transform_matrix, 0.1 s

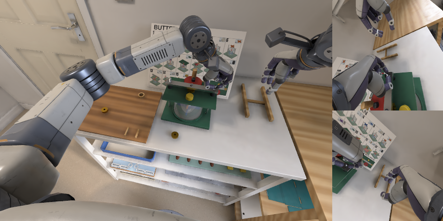R 531 -223 232, 0 0 -100, 100 -8 0, 36, tips 15 22 124, 23 72 126, 6 72 125, -10 41 66, -21 39 59. L 556 -76 168, 0 0 -100, -39 92 0, 3, tips 17 -33 106, 18 -59 108, 6 -45 63, -10 -42 56, -22 -42 51. Base. Head 12 51. Camera 125 15 531, 62 13 -77, 21 -98 0
right matrix: 0.080 0.997 -0.001 0.531 0.997 -0.080 0.002 -0.223 0.002 -0.001 -1.000 0.232; gripper: 0.036; thumb: 0.015 0.022 0.124; index: 0.023 0.072 0.126; middle: 0.006 0.072 0.125; ring: -0.010 0.041 0.066; little: -0.021 0.039 0.059
left matrix: -0.921 -0.390 0.001 0.556 -0.390 0.921 0.001 -0.076 -0.001 0.001 -1.000 0.168; gripper: 0.003; thumb: 0.017 -0.033 0.106; index: 0.018 -0.059 0.108; middle: 0.006 -0.045 0.063; ring: -0.010 -0.042 0.056; little: -0.022 -0.042 0.051
base: 0.000 0.000 0.000
head: 0.208 0.882

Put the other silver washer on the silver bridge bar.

right matrix: 0.080 0.997 -0.001 0.531 0.997 -0.080 0.002 -0.222 0.002 -0.001 -1.000 0.232; index: 0.023 0.072 0.125
left matrix: -0.921 -0.390 0.001 0.556 -0.390 0.921 0.002 -0.076 -0.002 0.001 -1.000 0.160; gripper: 0.000; thumb: 0.018 -0.037 0.104; index: 0.019 -0.054 0.106; ring: -0.010 -0.043 0.056; little: -0.021 -0.042 0.051
